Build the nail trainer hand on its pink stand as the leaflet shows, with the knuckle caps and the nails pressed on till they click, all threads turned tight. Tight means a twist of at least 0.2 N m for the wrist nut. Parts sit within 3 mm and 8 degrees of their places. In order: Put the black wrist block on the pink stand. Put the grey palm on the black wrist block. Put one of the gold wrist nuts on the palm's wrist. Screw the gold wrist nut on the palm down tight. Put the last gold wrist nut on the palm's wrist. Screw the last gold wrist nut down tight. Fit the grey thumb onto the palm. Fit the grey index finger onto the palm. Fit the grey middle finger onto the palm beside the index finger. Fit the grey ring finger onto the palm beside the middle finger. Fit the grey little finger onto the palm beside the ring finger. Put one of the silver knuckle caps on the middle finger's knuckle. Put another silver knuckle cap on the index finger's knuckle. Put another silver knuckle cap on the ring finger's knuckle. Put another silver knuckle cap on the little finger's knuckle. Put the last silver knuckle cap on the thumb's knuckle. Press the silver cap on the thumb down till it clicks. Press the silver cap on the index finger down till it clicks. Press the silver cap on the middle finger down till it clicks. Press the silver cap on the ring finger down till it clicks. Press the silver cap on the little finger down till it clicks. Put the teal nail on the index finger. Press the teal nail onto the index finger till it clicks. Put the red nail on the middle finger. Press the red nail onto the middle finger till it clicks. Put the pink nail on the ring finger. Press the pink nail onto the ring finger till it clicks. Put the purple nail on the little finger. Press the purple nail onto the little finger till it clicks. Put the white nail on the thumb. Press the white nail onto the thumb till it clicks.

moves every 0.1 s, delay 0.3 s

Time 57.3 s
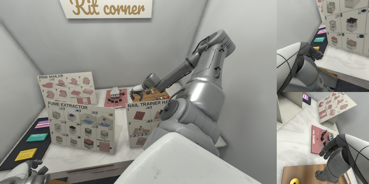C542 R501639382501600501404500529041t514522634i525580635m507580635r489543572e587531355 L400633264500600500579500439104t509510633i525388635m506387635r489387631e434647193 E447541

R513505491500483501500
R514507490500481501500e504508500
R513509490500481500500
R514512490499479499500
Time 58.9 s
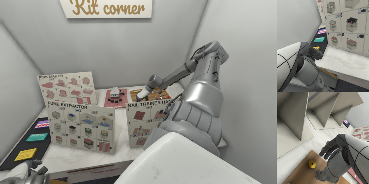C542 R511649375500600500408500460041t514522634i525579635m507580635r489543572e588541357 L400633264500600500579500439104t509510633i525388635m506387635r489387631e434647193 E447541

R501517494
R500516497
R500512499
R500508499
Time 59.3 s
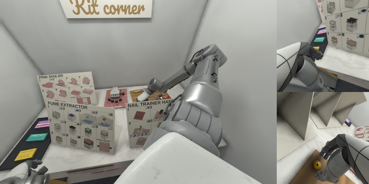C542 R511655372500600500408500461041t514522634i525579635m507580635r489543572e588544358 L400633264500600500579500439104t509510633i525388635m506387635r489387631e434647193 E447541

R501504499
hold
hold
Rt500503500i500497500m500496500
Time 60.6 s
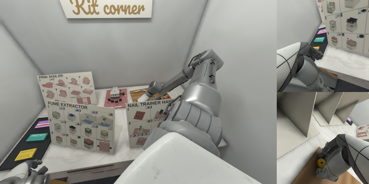C542 R511660372500600500408500461028t515528634i526573636m507571635r489543572e588549358 L400633264500600500579500439104t509510633i525388635m506387635r489387631e434647193 E447541

Rt500499500i500493499m500500499
Rt500502499i500498499m500498499
Rt501508498i499498499m500495499r500500499
Rt502515497i499495498m500493498r500500497
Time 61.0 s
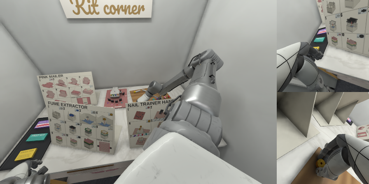C542 R511660372500600500408500461021t515530635i526567636m507567636r489543572e588549358 L400633264500600500579500439104t509510633i525388635m506387635r489387631e434647193 E447541

Rt502517496i498493498m500493497
Rt501516496r500500497
R499496498t501515496m499493497r500500497
R499489498t501515496r500500497
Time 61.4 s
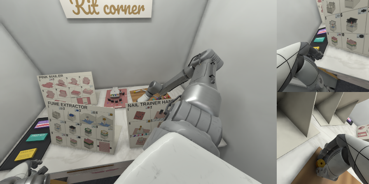C542 R512660372500600500408500461019t515530634i526566635m507566635r489543571e588549358 L400633264500600500579500439104t509510633i525388635m506387635r489387631e434647193 E447541

R499478500t501515496r500500497
R498467501500501500500t501515496r500501497
R491462505500502500500t501514496r500501497
R481461514500503500500t501514496r500501497
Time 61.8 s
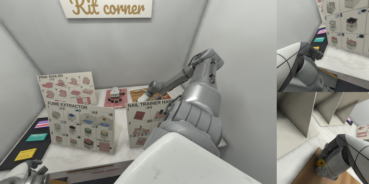C542 R511658372500600500408500461018t515531634i525566635m506566635r489543567e588548358 L400633264500600500579500439104t509510633i525388635m506387635r489387631e434647193 E447541

R472467522500504500500t501514496r500501497
R465477528500505500500t501514496m500492497
R461487530500505500500t501514496r500501498
R459492531500504500500t500514496r500502499
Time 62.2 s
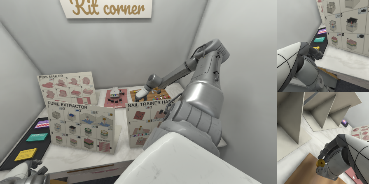C542 R507644376500600500407500463018t515532634i525566635m506566635r489544563e587538357 L400633264500600500579500439104t509510633i525388635m506387635r489387631e434647193 E447541

R458495531500504501500t500514496
R458497531500505501500t500514496
R459498531501505500500t500514496
R459498531501505500500t500514496
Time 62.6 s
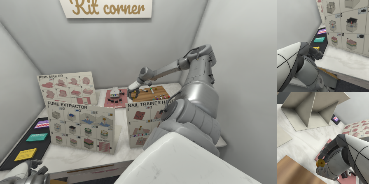C542 R492638388500600500405500469018t515532634i525566635m506566635r489546560e580547363 L400633264500600500579500439104t509510633i525388635m506387635r489387631e434647193 E447541

R459499531501504500500t500514496
R459499531501504500500t500514496
R459500531501504500500t500514496i499493498
R459501531502505501500t500514496
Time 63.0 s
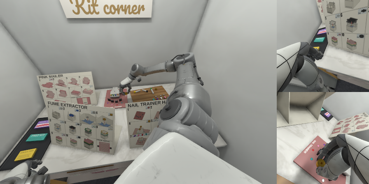C542 R474637402500600499403500476018t515532634i525566635m506566635r489547560e566558369 L400633264500600500579500439104t509510633i525388635m506387635r489387631e434647193 E447541

R461504530502505501500t500514496
R466507526502504500500t500514497
R474510519502503500500t500514497
R484512512502502500500t500514496
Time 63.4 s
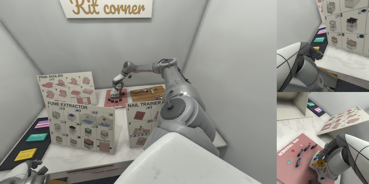C542 R457638416500600499402500482018t515532634i526566635m506566635r489547560e546566374 L400633264500600500579500439104t509510633i525388635m506387635r489387631e435647193 E447541

R493510506t500514496
R499505501501501500500t499514496
Rt499514496
Rt499514496
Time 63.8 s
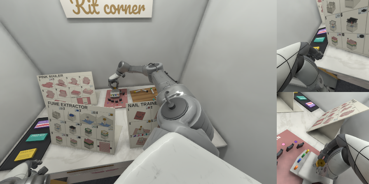C542 R445642425500600499401500487018t515531634i526566635m506566635r489547560e529573374 L401633264500600500579500439104t509510633i525388635m506387635r489387631e435647193 E447541

Rt499514496
R500500496501500500500t499514496
R499503491t499514496
R499505489501500501500t499514496
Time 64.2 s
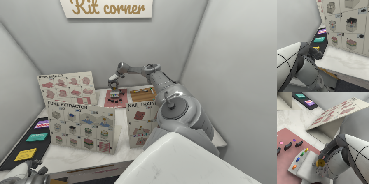C542 R445644426500600500401500487018t515532634i526566636m506566635r489547560e528574373 L400633264500600500579500439104t509510633i525388635m506387635r489387631e435647193 E447541

R500505493t499514496
R501504497t499514496
R500504498t499514496
R500505498t499514496
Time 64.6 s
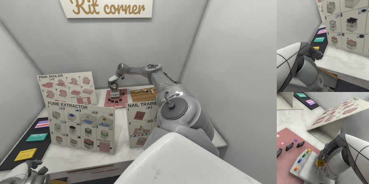C542 R444645423500600501401500487018t515532634i526566636m506566635r489547560e530574373 L400633264500600500579500439104t509510633i525388635m506387635r489387631e435647193 E447541

R500505498t499514496
R501504499t499514496
Rt499514496
Rt499514496
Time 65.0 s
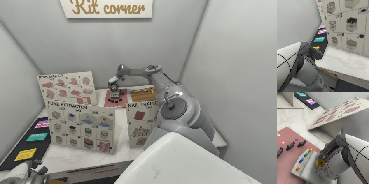C542 R444648423499600501401500487018t515532634i526566636m506566635r489547560e530576373 L400633264500600500579500439104t509510633i525388635m506387635r489387631e435647193 E447541

Rt498514496
Rt498514496
R500499498t498514496e495496501
Rt498514496e494489503
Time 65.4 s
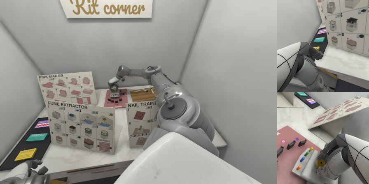C542 R444649423499600501401500487018t515532634i526566636m506565635r489547560e529577373 L400633264500600500579500439104t509510633i525388635m506387635r489387631e435647193 E447541

Rt498514496e494486503
Rt498514496e493486503
Rt498514496e492485503
Rt498514496e491484503
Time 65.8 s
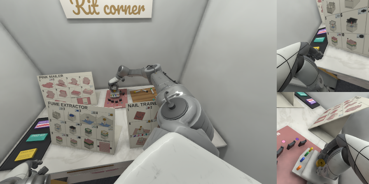C542 R444649423500600501401500487018t515531634i526566636m506565635r489547560e529574373 L400633264500600500579500439104t509510633i525388635m506387635r489387631e435647193 E447541

Rt498514496e490485503
Rt498514496e489485502
Rt498514496e488486502
Rt498514496e488487501
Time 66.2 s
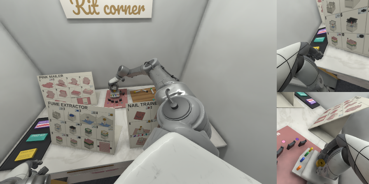C542 R444649423500600501401500487018t515531634i526566635m506565635r489547560e527567375 L400633264500600500579500439104t509510633i525388635m506387635r489387631e435647192 E447541

Rt498514496e488487500
Rt498514496e485486500
R500499499500502499500t498514496e487488498
R500499499500520499500t498514496e503484501
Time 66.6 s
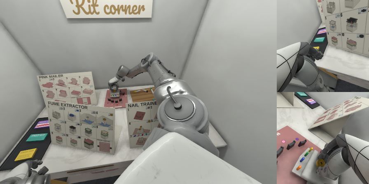C542 R444649423499600501401499487018t515531634i526566635m506565635r489547560e524560375 L400633264500600500579500439104t509510633i525388635m506387635r489387631e435647193 E447541

R501500500500541500500t498514496
R501499500501552501500t498515496
R501499500501554501500t497514496
R500499500501555500500t497514496e487480497
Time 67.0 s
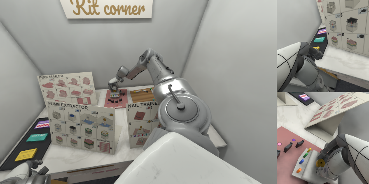C542 R444650423500600500400500507018t515531634i526565635m506564635r489547560e522553375 L401633264500600500579500439104t509510633i525388635m506387635r489387631e435647192 E447541

R500499500501555500500t497514496e484494498
R501499500501555500500t498515496i499495498e485508499
R502499499501555500500t498515496m500495498
R502499499500555499500t497515496
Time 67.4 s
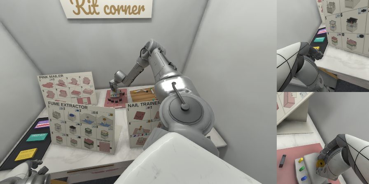C542 R444649424499600500435499576018t515530634i526565635m506564635r489547560e524542375 L400633264500600500579500439104t509510633i525388635m506387635r489387631e435647193 E447541

R501499499500555499500t497515496
R501499499501555499500t497515496
R502499499501553499500t497515496e452519487
R501499499500535499500t497515496
